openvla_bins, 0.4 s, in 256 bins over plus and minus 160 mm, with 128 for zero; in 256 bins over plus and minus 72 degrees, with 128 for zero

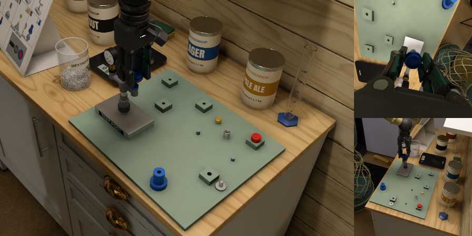R -103 -110 1043, -7 73 68, -73 43 -54, 38. Camera 827, 6 -73 -68

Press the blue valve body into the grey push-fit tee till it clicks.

127 140 138 128 128 128 62
